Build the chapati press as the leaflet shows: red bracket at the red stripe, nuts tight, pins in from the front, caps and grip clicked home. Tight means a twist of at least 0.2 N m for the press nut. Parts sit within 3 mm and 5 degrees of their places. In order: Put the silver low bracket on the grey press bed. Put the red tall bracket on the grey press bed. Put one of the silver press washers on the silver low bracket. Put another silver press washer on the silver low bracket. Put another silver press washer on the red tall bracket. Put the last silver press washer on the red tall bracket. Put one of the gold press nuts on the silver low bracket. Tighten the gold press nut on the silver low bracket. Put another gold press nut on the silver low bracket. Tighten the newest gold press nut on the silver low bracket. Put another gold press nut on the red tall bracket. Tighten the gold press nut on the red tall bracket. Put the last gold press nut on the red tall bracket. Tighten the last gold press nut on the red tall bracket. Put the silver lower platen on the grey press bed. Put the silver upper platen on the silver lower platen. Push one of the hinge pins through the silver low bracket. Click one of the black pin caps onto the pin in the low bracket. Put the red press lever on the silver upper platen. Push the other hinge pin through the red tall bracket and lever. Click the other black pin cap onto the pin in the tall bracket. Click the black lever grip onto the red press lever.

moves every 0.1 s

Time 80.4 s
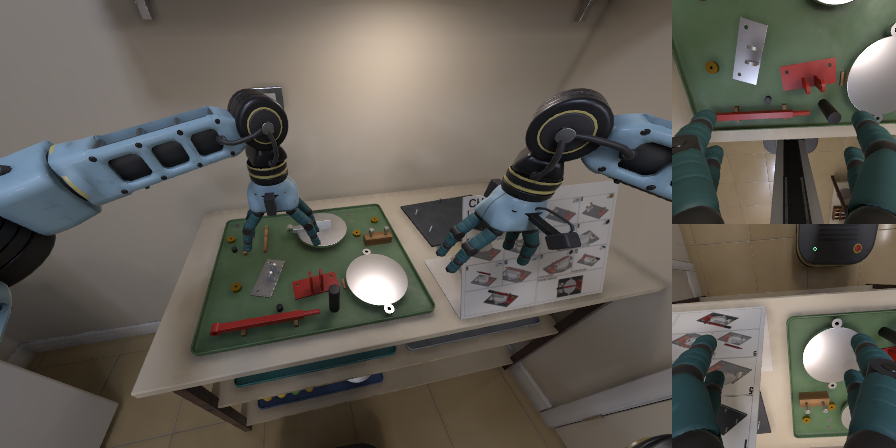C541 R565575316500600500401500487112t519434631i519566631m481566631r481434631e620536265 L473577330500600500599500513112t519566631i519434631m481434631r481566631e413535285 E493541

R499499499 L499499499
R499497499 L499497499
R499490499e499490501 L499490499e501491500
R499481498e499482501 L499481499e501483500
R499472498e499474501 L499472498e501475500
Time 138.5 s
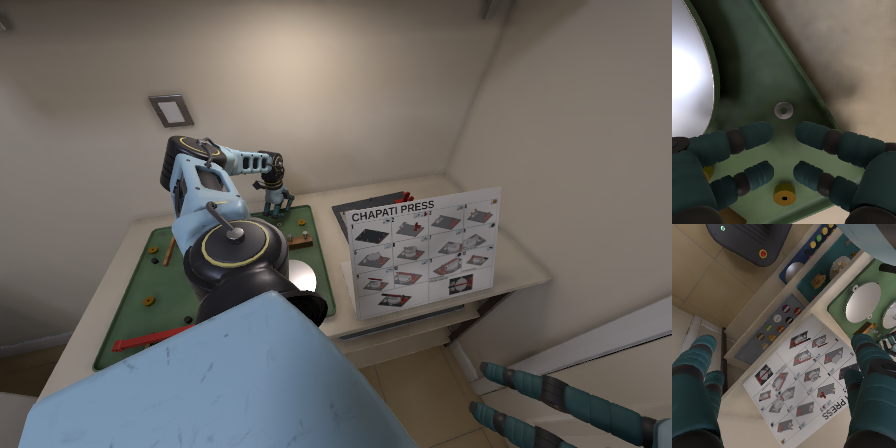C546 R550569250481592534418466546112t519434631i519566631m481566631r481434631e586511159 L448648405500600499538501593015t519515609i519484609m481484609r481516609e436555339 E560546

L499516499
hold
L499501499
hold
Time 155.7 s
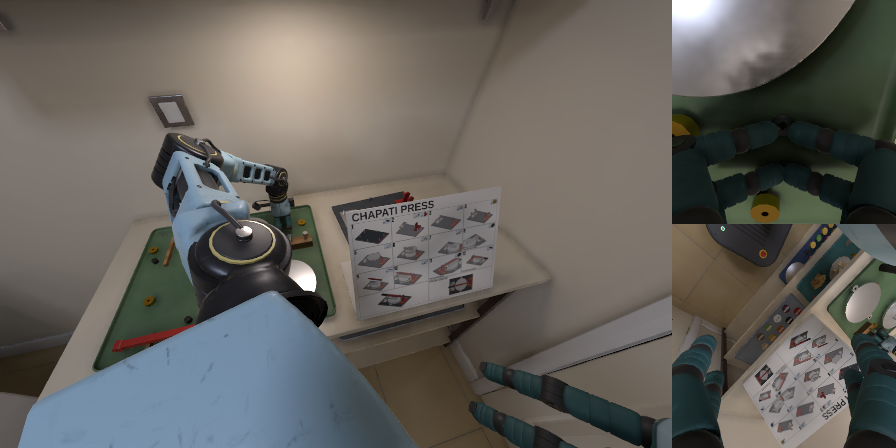C546 R550569250481592534418466546112t519434631i519566631m481566631r481434631e586511159 L451653397500600500478500598007t519510609i519488609m481493608r481506607e434553337 E560546

L499492499
L499488499
L499484498
L501472498
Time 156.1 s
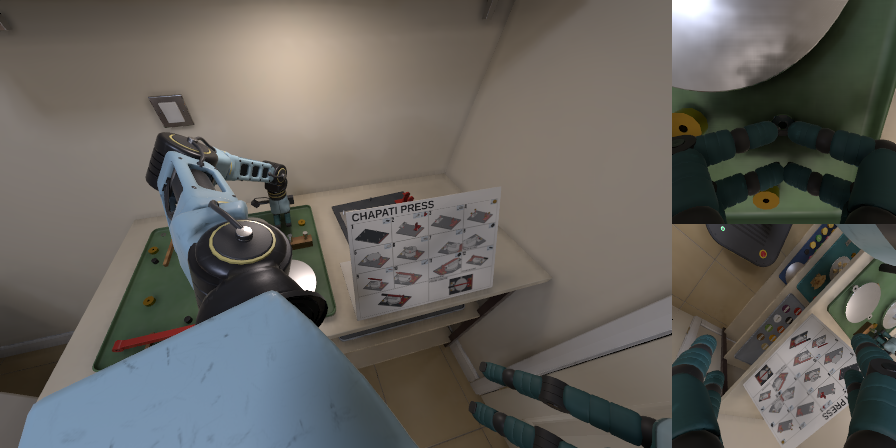C546 R550569250481592534418466546112t519434631i519566631m481566631r481434631e586511159 L451650397500600500478500598007t519510609i519488609m481493608r481506607e432553336 E560546

L501460499500498500500
L506457501500491500500
L511461502500481500500
L518472504500471500500
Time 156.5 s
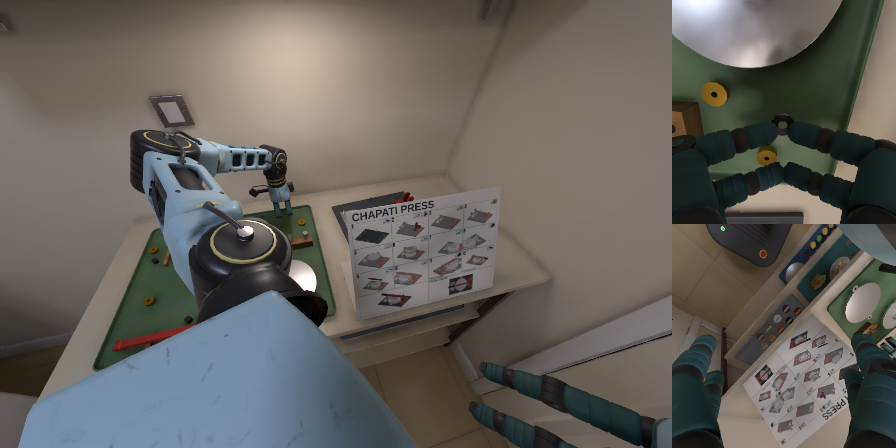C546 R550569250481592534418466546112t519434631i519566631m481566631r481434631e586511159 L454636398500600501466499594006t519510609i519488609m481493608r481506607e429549333 E560546

L522481506499463500500
L525488507499459499500e509506509
L526490507500458499500
L526489507500457500500
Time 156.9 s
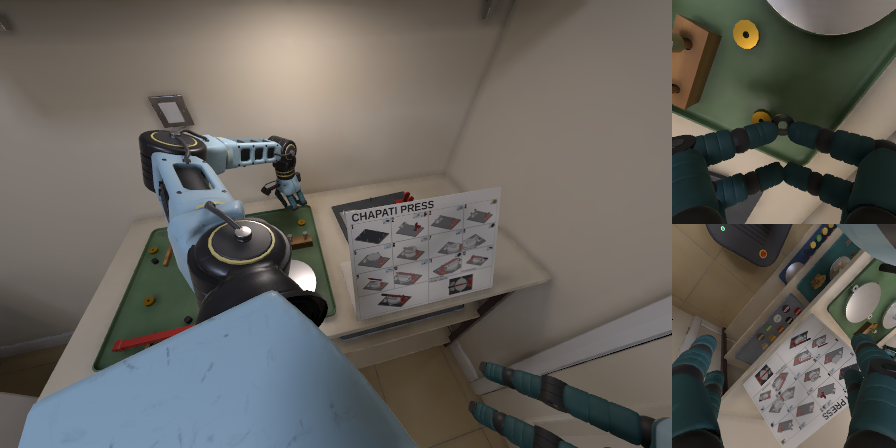C546 R550569250481592534418466546112t519434631i519566631m481566631r481434631e586511159 L462632401500600500427500569006t519510609i519488609m481493608r481506607e431550335 E560546

L526489507500457500500
L526489507500457500500
L526489507500458500500
L526489507500458500500
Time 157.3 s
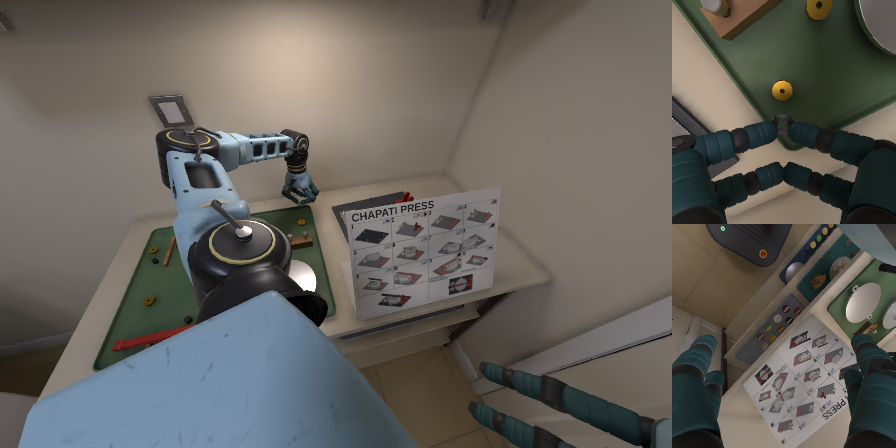C546 R550569250481592534418466546112t519434631i519566631m481566631r481434631e585511159 L470629404500600500403500526006t519510609i519488609m481493608r481506607e435551338 E560546

L526489506500457500500
L526489506500457500500
L525490506500459500500
L518492504501471499500
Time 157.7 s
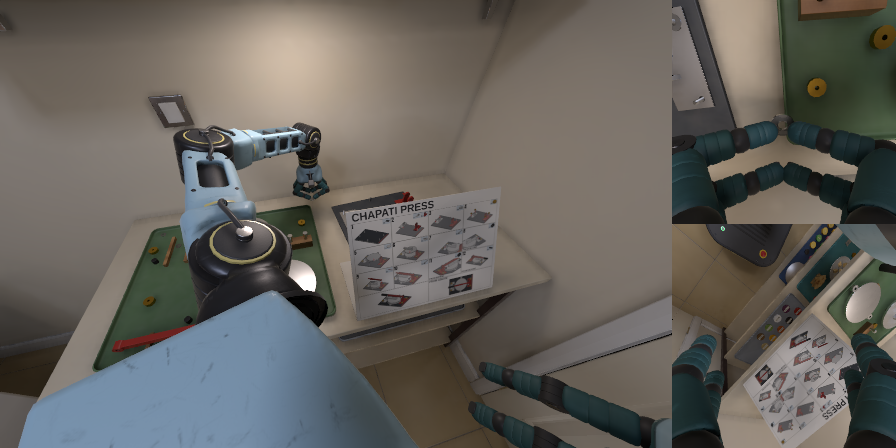C546 R550569250481592534418466546112t519434631i519566631m481566631r481434631e585511159 L479626406500600499403499478006t519510609i519488609m481493608r481506607e441552342 E560546

hold
hold
L500499499500499500500
hold
